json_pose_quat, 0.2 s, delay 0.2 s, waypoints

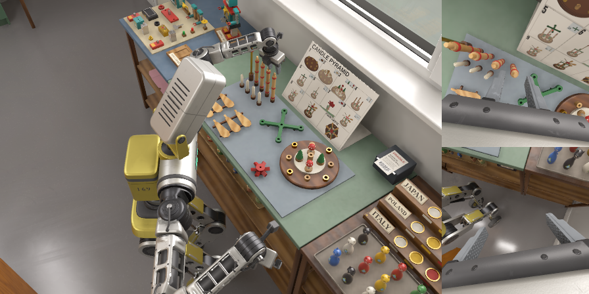R 304 -335 290, 17 30 -94, 87 -50 0, 110. L 436 585 216, 19 17 -97, 68 -73 0, 37. Base. Camera 225 -881 1508, -2 62 -78, 100 -1 -4
{"right": {"position": [0.304, -0.335, 0.290], "rotation": [0.087, -0.854, -0.491, -0.149], "gripper": 0.110}, "left": {"position": [0.436, 0.585, 0.216], "rotation": [0.047, -0.923, -0.363, -0.121], "gripper": 0.037}, "base": [0.000, 0.000, 0.000]}

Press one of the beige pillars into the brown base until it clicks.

{"right": {"position": [0.303, -0.334, 0.291]}, "left": {"position": [0.436, 0.585, 0.209], "rotation": [0.051, -0.922, -0.362, -0.126], "gripper": 0.030}}
